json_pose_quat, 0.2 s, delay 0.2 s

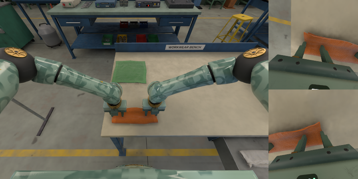R 403 -97 845, -1 1 -100, 1 -100 -1, 47. L 397 96 847, 0 2 -100, 1 -100 -2, 48. Base. Head 0 52. Camera 125 0 1418, 62 0 -78, 0 -100 0
{"right": {"position": [0.403, -0.097, 0.845], "rotation": [0.005, -1.000, -0.004, 0.005], "gripper": 0.047}, "left": {"position": [0.397, 0.096, 0.847], "rotation": [0.009, -1.000, -0.003, 0.000], "gripper": 0.048}, "base": [0.000, 0.000, 0.000], "head": [-0.001, 0.899]}

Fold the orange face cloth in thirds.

{"right": {"position": [0.403, -0.097, 0.844], "rotation": [0.005, -1.000, -0.004, 0.004]}, "left": {"position": [0.397, 0.096, 0.844], "rotation": [0.008, -1.000, -0.003, -0.001]}}
